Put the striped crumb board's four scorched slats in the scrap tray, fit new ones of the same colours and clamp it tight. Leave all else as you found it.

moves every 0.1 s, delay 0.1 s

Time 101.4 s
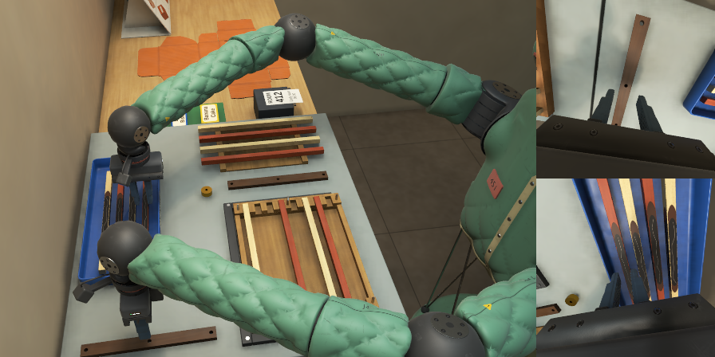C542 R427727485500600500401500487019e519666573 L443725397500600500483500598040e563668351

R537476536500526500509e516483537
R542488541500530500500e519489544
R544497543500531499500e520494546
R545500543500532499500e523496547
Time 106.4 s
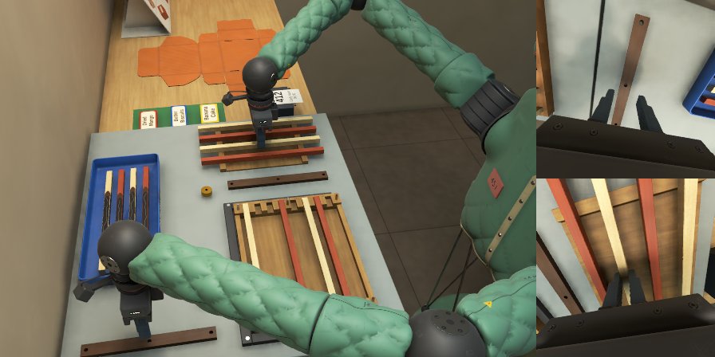C542 R494735548500600500484500599013e569668650 L443725397500600500483500598040e562669351

R506457491500505499500e496482490
R514458475501513498500e489473481
R522467459501521497500e481470472
R526483450502525496500e476472467
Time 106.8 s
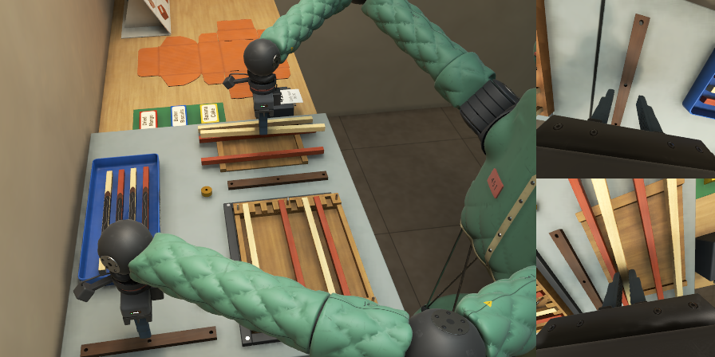C542 R499718541502600500499500600013e566657644 L443724397500600500483500598040e563668351

R529493445502527496500e474473462
R530498443502527496500e473474459
R531498443502528496500e474473456
R531498444502527496500e475473453
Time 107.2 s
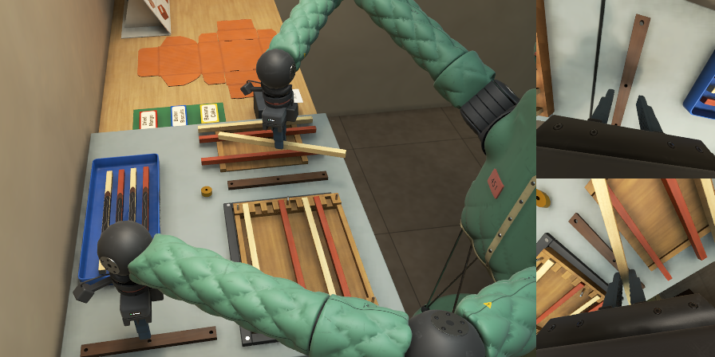C542 R511716517508600502539495592013e557644628 L443725397500600500483500598040e562668351

R530498444503527496500e477474450
R530498444504527496500e478474446
R530498443504527496500e480474443
R529498444504526496500e483476443
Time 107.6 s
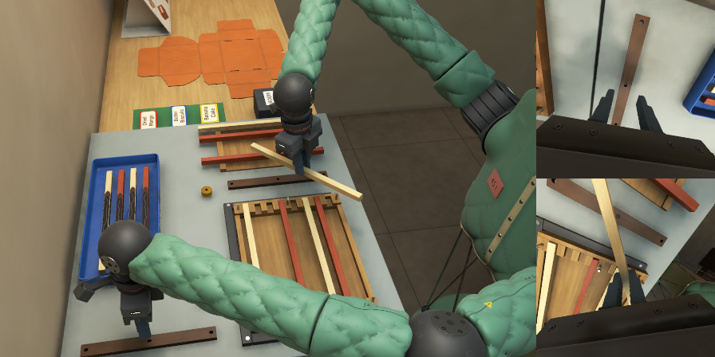C542 R522716495514599503569488571013e551634612 L443725397500600500483500598040e562669351

R529498445504527496500e486477440
R530498444505527496500
R530500445505526497500
R525508453504519498500
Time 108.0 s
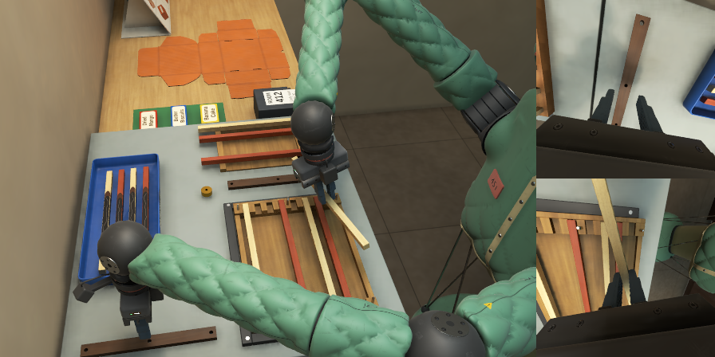C542 R535716471521598503591479537013e547621587 L443725397500600500483500598040e562668351

R520515462503513498500
R511517479
R504515494
R501508501499500500500
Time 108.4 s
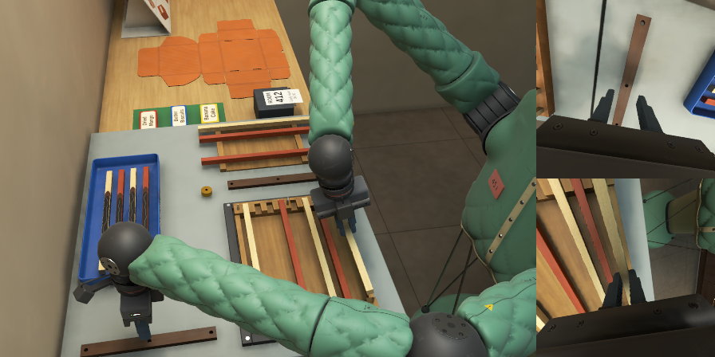C542 R543722454524597504596475516013e544618567 L443725397500600500483500598040e562668351

hold
hold
hold
hold
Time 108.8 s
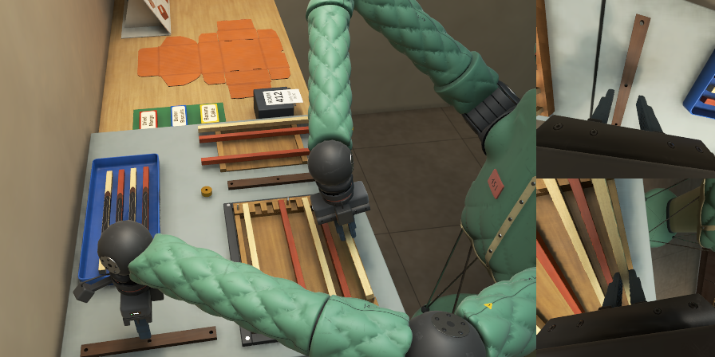C542 R544724454524597503596475516013e544618567 L444725397500600500483500598040e563668351

hold
R500499503
R500499504
hold
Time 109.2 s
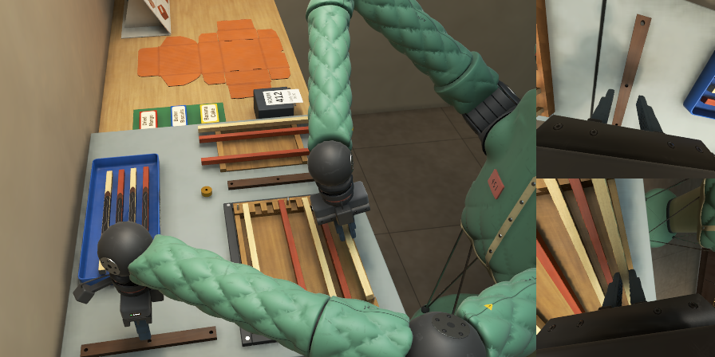C542 R543724454525597503596475516013e544618567 L443725397500600500483500598040e563668351

hold
hold
hold
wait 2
R500503501500501500500
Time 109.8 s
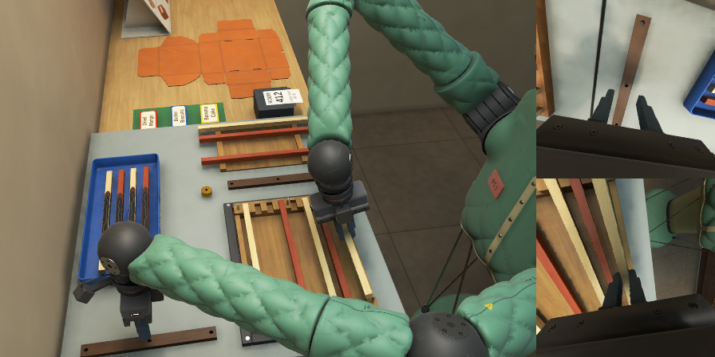C542 R543724454524597503596475516013e544618567 L443725397500600500483500598040e563668351

R500508501
R500511501
R500511501
R501509501499500500500
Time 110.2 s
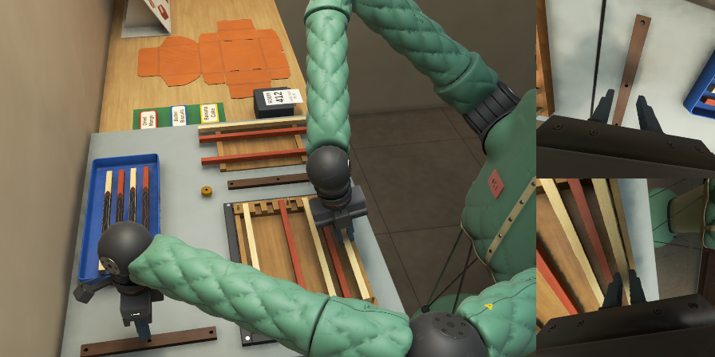C542 R543728454525597503596475515013e543619566 L443725397500600500483500598040e562668351

R501507501
R501504501
R501503501
R500501502
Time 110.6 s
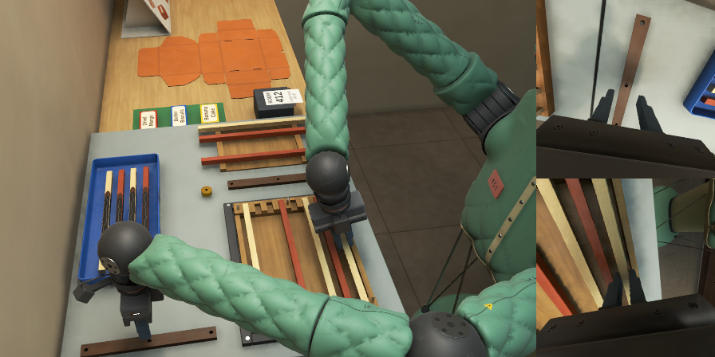C542 R543732454525597502596475516013e541621566 L443725397500600500483500598040e563668351

R500500504
hold
R501500502501500501500
R500500501
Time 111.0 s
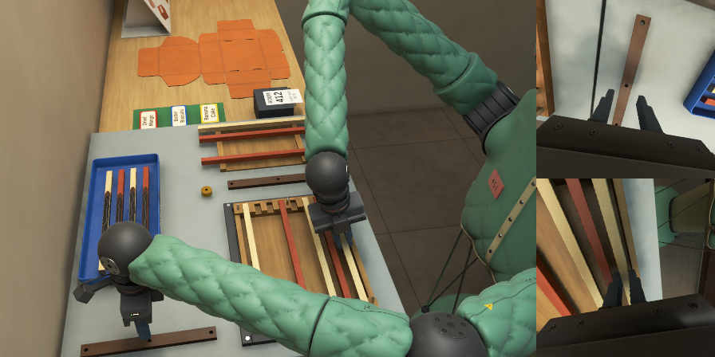C542 R543732455525597503596475515013e541621566 L443725397500600500483500598040e563668351

R499500500
R500500500499500506500
R500501500498500514500
R501501501497500517500
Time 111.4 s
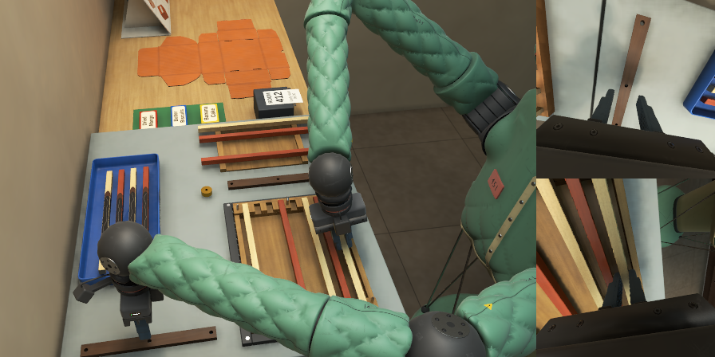C542 R542733455518598502597482515013e542619565 L443725397500600500483500598040e563668351

R502501501497500515500
R502502501498500509500
R502503501500500503500
hold
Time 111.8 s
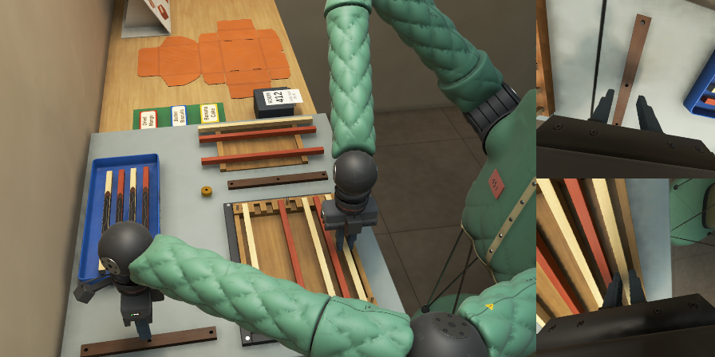C542 R543735455499600499599501516013e551609560 L444725397500600500483500598040e562668351

hold
hold
hold
R501499501500500500510
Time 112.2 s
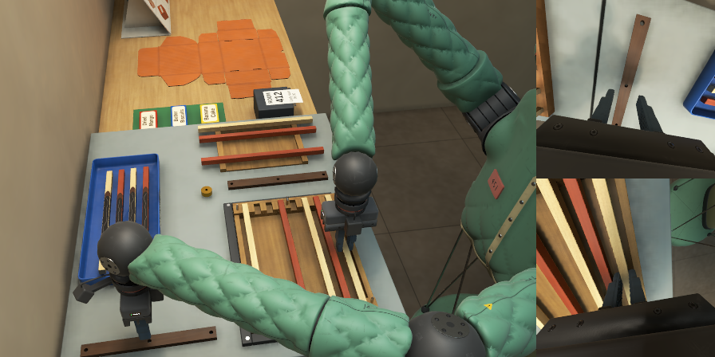C542 R543735455500600500599500516013e551609560 L443725397500600500483500598040e562668351

R501499501500500500506
hold
hold
R501498501
